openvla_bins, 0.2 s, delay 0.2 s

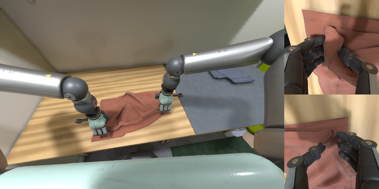R 129 77 614, -1 61 79, 11 79 -61, 24, tips 0 -22 145, 23 19 146, 0 20 146, -23 22 146. L -214 188 540, 1 66 75, -12 -74 66, 31, tips 0 26 145, 23 -23 147, 0 -23 147, -23 -21 147. Base. Head -3 52. Camera 573, 0 -61 -79

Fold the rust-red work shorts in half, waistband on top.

128 128 128 128 128 128 23 128 130 128 128 126 128 128 126 128 128 126 128 128 128 128 128 128 128 32 128 126 128 128 131 128 128 130 128 128 131 128 128 128 128 128 128
